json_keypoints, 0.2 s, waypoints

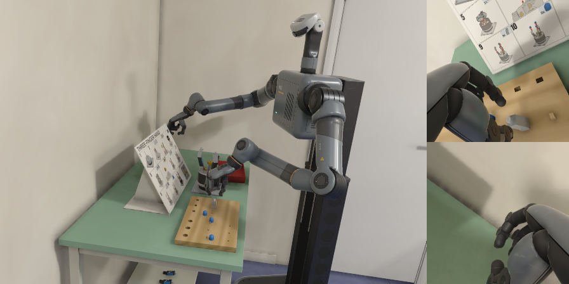R 527 -479 169, -1 0 -100, 94 -33 -1, 7, tips 17 30 107, 25 63 109, 6 44 75, -13 40 67. L 409 86 92, -1 0 -100, -100 1 1, 16, tips 17 -24 124, 25 -69 126, 6 -44 75, -13 -40 67. Base. Camera 692 1313 679, -20 -94 -29, -98 18 8
{"right": {"points": [528.6, -479.3, 289.0, 514.5, -474.5, 169.2, 539.9, -483.5, 168.9], "thumb": [17.0, 29.8, 107.3], "index": [25.4, 62.9, 108.6], "middle": [5.6, 43.5, 74.6], "ring": [-13.1, 40.4, 66.6]}, "left": {"points": [409.7, 86.0, 211.8, 390.8, 86.6, 91.9, 426.9, 86.3, 91.6], "thumb": [16.6, -23.8, 123.8], "index": [25.5, -68.7, 125.5], "middle": [5.6, -43.9, 74.7], "ring": [-13.1, -40.4, 66.7]}, "base": [0.0, 0.0, 0.000]}

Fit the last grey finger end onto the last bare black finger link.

{"right": {"points": [528.5, -479.1, 289.2, 514.5, -474.4, 169.3, 539.9, -483.3, 169.0], "thumb": [16.9, 29.9, 107.3], "index": [25.3, 63.0, 108.5], "middle": [5.6, 43.5, 74.7], "ring": [-13.1, 40.4, 66.7]}, "left": {"points": [409.7, 85.7, 209.2, 390.9, 86.4, 89.3, 426.9, 86.1, 89.1], "thumb": [16.7, -23.8, 123.8], "index": [25.3, -68.8, 125.5], "middle": [5.6, -43.9, 74.8]}}
